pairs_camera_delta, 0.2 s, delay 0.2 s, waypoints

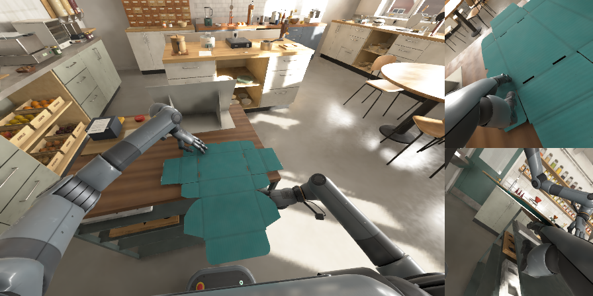R 186 264 638, -44 64 63, -90 -28 -35, 50, tips 28 82 93, 33 143 96, 6 153 102, -22 144 97. L -188 22 713, -30 71 63, -92 -3 -40, 51, tips 28 -82 92, 33 -140 99, 6 -158 95, -22 -147 93. Base. Camera 1413, 0 -69 -72

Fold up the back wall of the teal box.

R: position x=+0 y=-1 z=+2 rotation rx=-0.1 ry=+0.0 rz=+0.0 thumb thumb_x=+0 thumb_y=+0 thumb_z=+0 index index_x=+1 index_y=+1 index_z=+0 middle middle_x=+0 middle_y=+1 middle_z=-1 ring ring_x=+0 ring_y=+1 ring_z=+0 | L: position x=+4 y=-21 z=-25 rotation rx=-1.8 ry=-3.3 rz=+1.8 grip=-5 thumb thumb_x=+0 thumb_y=+0 thumb_z=-1 index index_x=+0 index_y=-3 index_z=-3 middle middle_x=+0 middle_y=+12 middle_z=+14 ring ring_x=+0 ring_y=+2 ring_z=+3 | base forward=+0 left=+0 turn_left=+0.0
